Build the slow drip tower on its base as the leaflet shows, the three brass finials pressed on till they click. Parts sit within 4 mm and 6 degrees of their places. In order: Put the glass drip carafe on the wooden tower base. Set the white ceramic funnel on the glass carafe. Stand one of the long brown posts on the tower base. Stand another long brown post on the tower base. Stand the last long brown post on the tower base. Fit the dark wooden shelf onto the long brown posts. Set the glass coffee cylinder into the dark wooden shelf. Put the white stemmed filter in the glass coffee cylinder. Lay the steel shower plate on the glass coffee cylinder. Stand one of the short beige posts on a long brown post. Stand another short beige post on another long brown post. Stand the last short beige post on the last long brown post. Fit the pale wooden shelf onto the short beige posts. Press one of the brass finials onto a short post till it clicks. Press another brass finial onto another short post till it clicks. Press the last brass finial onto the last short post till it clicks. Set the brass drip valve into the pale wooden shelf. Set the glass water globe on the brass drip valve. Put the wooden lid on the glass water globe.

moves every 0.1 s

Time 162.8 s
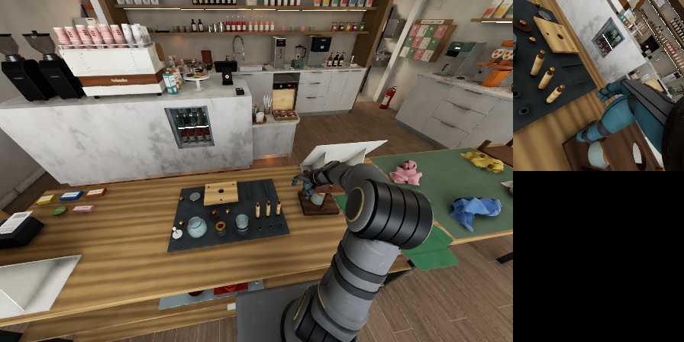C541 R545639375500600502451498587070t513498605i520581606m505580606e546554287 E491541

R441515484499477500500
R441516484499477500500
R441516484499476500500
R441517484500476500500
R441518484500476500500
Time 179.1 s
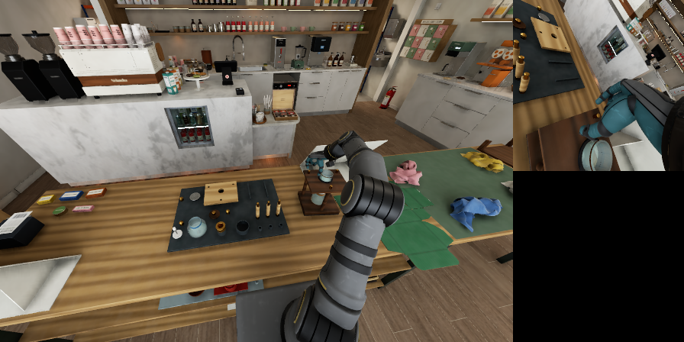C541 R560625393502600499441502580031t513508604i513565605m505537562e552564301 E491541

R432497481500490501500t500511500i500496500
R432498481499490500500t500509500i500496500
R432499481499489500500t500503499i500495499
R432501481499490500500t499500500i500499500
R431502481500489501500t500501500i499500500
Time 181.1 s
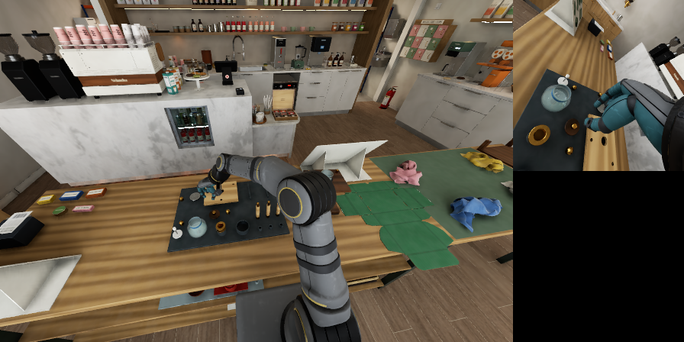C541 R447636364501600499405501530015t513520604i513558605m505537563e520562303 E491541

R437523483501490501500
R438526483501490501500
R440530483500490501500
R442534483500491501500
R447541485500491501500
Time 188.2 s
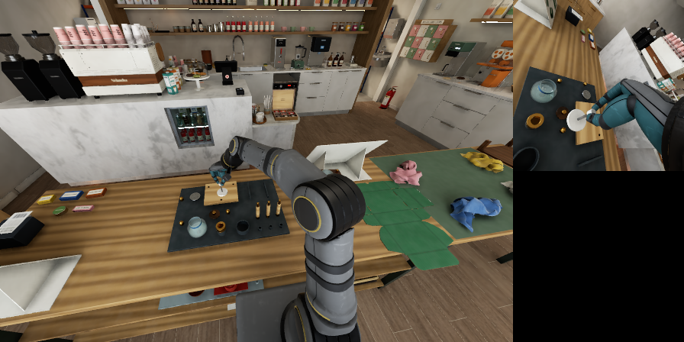C541 R466617369500600500414500552003t514528604i513549606m505538552e526554291 E491541

R569488519500513499500
R569490519500513499500
R570491520500513500500
R570493520500513500500
R570494520500513500500
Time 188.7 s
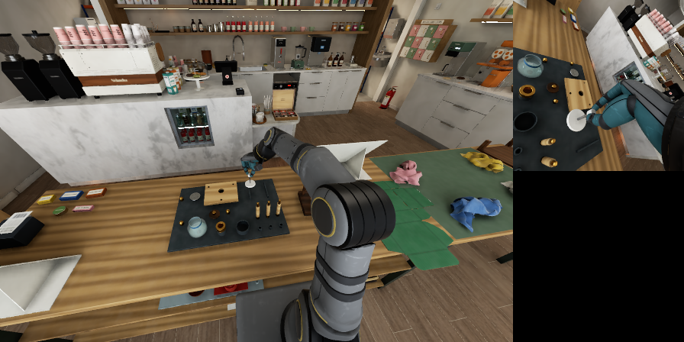C541 R495613377500600500426500567003t514528604i513549606m505538552e532551286 E491541

R570495520500513500500
R570497519500513500500
R570498519500513499500
R570499519500512499500
R569500520500512499500
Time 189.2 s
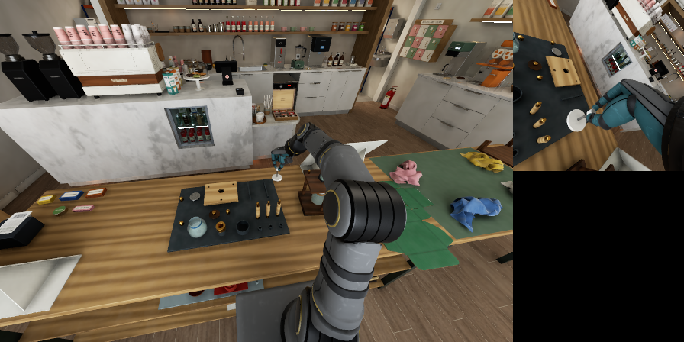C541 R524611384500600500439500579003t514528604i513549606m505538552e537552288 E491541

R570502520500512500500
R570503520500512500500
R570504519500512500500
R570504519500511500500
R569505519500511500500
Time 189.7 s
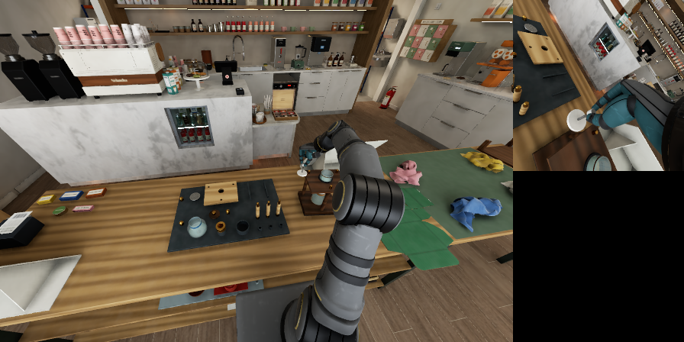C541 R553612392500600500453500588003t514528604i513549606m505538552e545558296 E491541

R568507519500510499500e521524526
R564508518500510499500
R556508516501508499500t500507498i501490497
R546507513501507500500
R533506509
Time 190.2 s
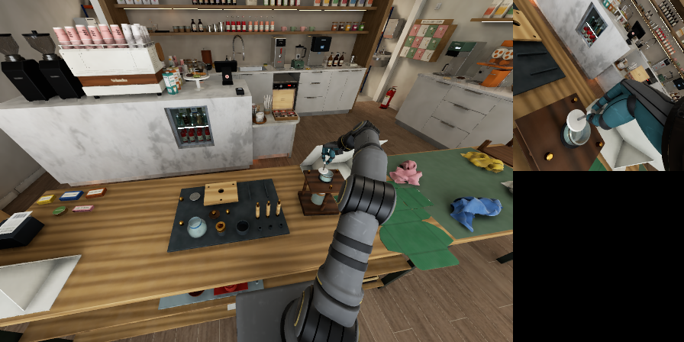C541 R578615398500600500465500594003t513528604i513548606m505538552e554568305 E491541

R522505506500503500500
hold
R505502502
hold
hold
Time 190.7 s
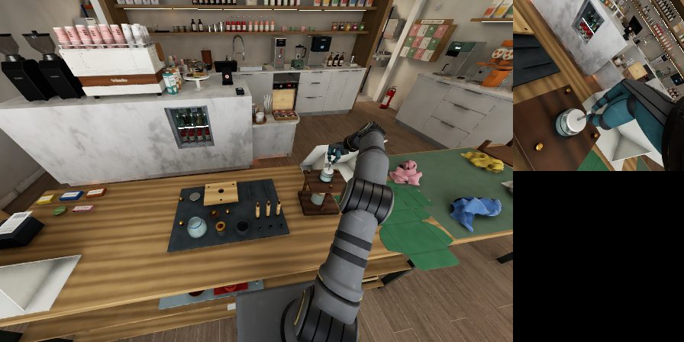C541 R584617399500600500468500595003t513528604i513548606m505538552e557572308 E491541

hold
hold
hold
hold
R499500500
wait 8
R500501499501500500500
R500503499503500501500
R501505499504500501500
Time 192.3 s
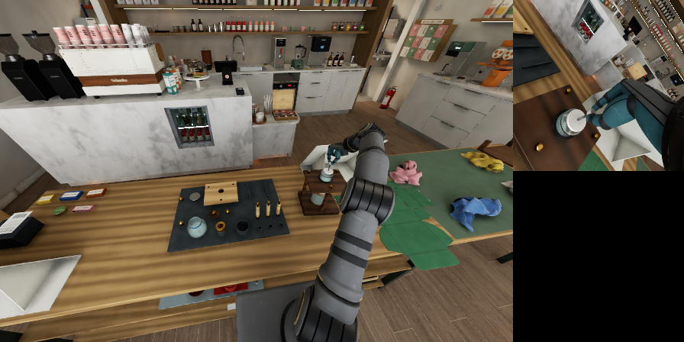C541 R584618399500600501468499595003t513528604i513548606m505538552e557572307 E491541

R501505499504500502500
R501506499503500501500
R500506500502500501500
R501507500
R500507500
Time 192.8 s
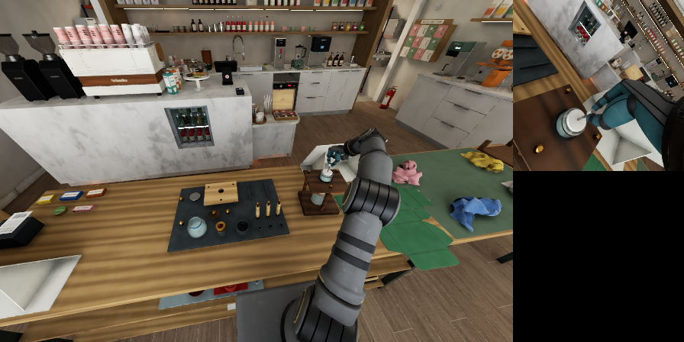C541 R584620399498600505468495594003t513528604i513548606m505538552e557570306 E491541

R500507500
R500507500
R500506500
R500506500
R500507500
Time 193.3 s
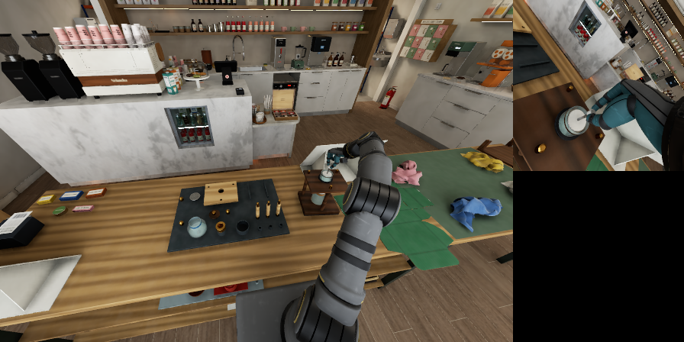C541 R584623399498600505468494594003t513528604i513548606m505538552e557570305 E491541

R500507500
R500507501
R500506501
R500507501
R499507500
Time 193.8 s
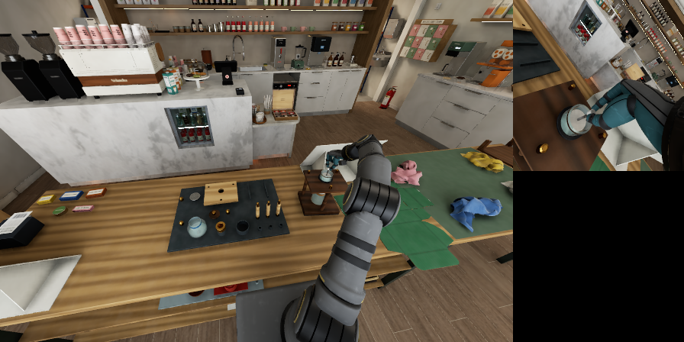C541 R584626399498600505468494594003t513528604i513548606m505538552e558571306 E491541

R500507500
R500506500
R500506500
R500506500
R500507500
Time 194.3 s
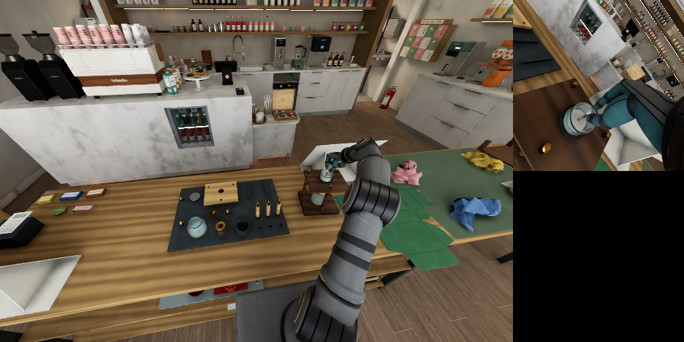C541 R584629399498600505468495594003t513528604i513548606m505538552e558571306 E491541

R500507500
R500507500
R500506500
R500506500
R500507500
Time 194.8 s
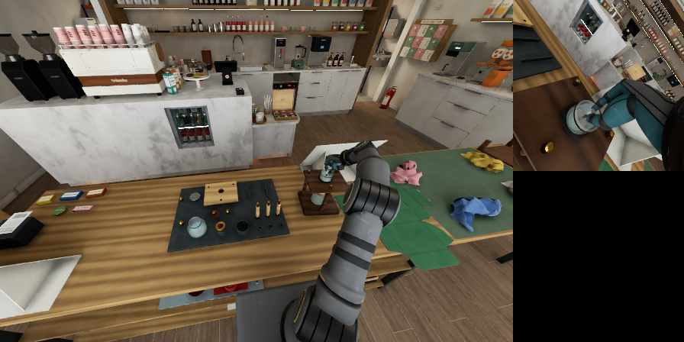C541 R584632399498600505468495594003t513528604i513548606m505538552e558572306 E491541

R500507500
R500507500
R499507500
R499507500
R500506501
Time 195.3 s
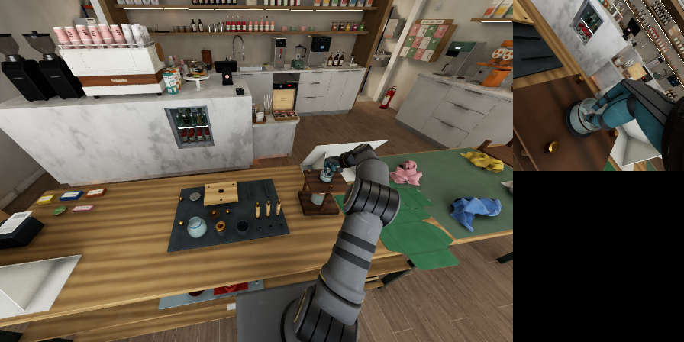C541 R584635399498600505468495594003t513528604i513548606m505538552e559572307 E491541

R500506501
R500505500
R500503500
hold
hold
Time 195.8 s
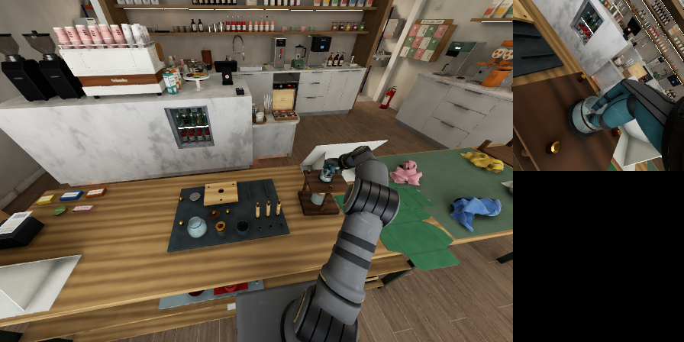C541 R584637400498600505468494594003t513528604i513548606m505538552e559573307 E491541

R500500500t500505498i501493497
Rt500502499i500498499
Rt500499500i500501500
Ri500502500
Rt500498500i500502500
Rt500497500i499503500
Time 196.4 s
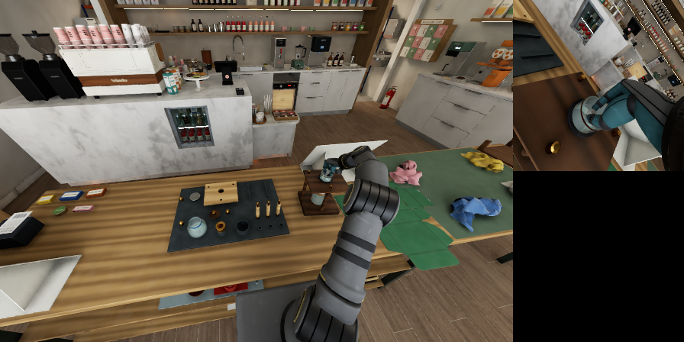C541 R584637399498600505468495594004t513527604i513549606m505538552e559573307 E491541

Rt500496500i499504500
Rt500495500i499505500
Rt500494501
R500499500t500494501i499506501
R500497500t501493501i499506501
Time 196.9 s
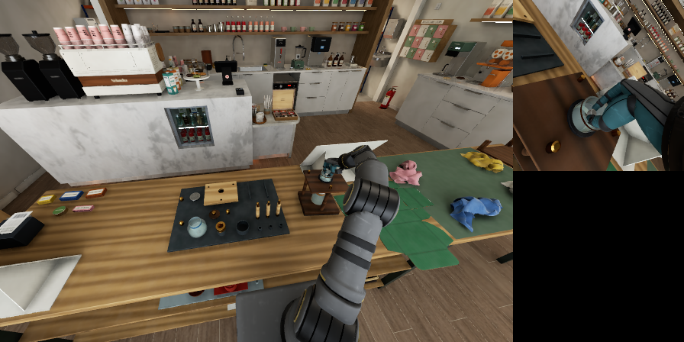C541 R584636399499600505468495594006t513526604i513550605m505538552e559573307 E491541

R500491501i499507502
R500485501t501493501
R500479501i499505501
R500478500t500499500i500502500
R499483500t499504500i500500499m500499502
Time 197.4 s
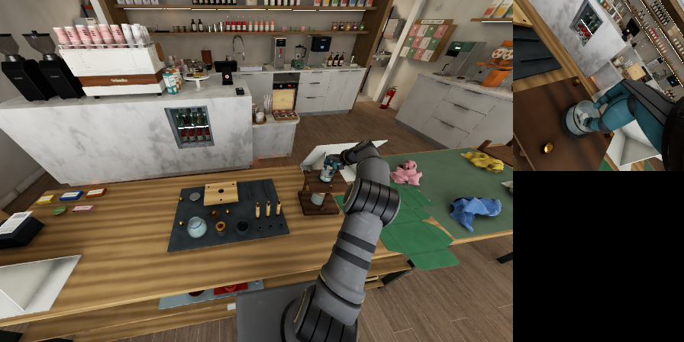C541 R584631399498600505468495594015t514519605i512557607m505538552e558572306 E491541

Rt499506500i500498499m500499504
R500496500i500497499m500499507
hold
Rm500500503
Ri500499500m500500502
Rm500500502
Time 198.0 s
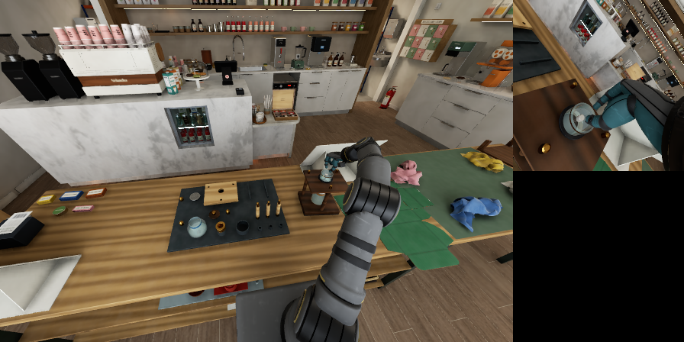C541 R584628399498600505468495594007t513525605i513554606m506536560e558571306 E491541

hold
Rm500500502
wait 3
Rt500499500i500501500m500500501
Rt499492502i500510502m499501510
Rt499479502i503523502m498510528
Rt500470499i506529499m497531539
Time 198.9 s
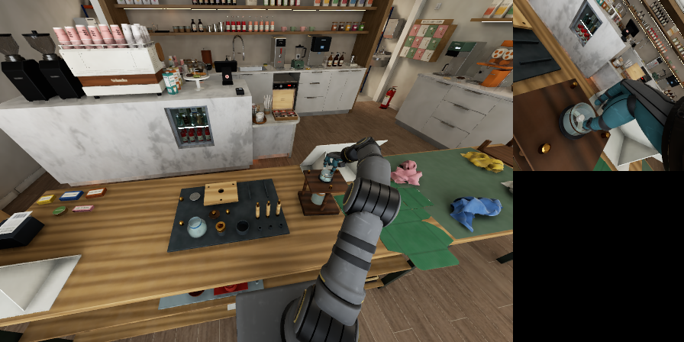C541 R584628399498600505468495594031t512511607i514571608m504540583e558571306 E491541

Rt501473496i505524496m500546530
Ri505513497m502542514
Rt500492498m502523502
Rm501511499
hold
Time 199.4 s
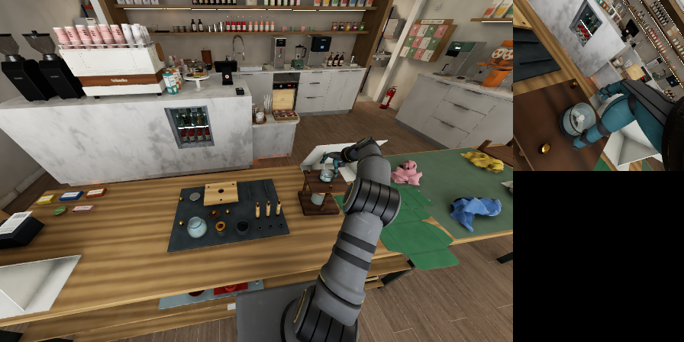C541 R584628399498600505468495594081t513489603i520588605m505588605e558571306 E491541

hold
R500495500t500505501i500496501m500495500
R500491500i500495501
R500491500t500506501i500495501m500494501
Rt500506501i500499500m500498500
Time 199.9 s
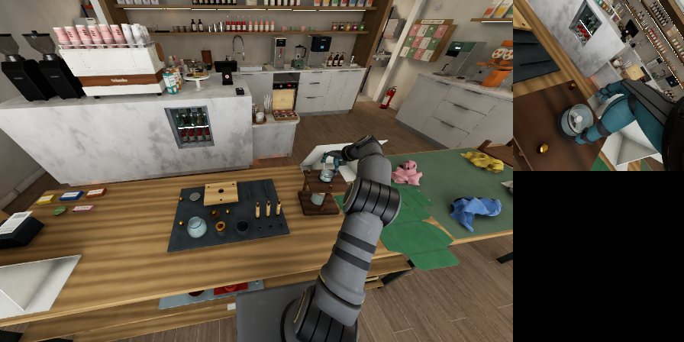C541 R584626399498600505468495594075t513496604i520583606m505583605e558571306 E491541

Rt500502500i500499500m500499500
Rt500503501m500498500
Rt500499500m500499500
hold
B500503500
B500510500
B500521500
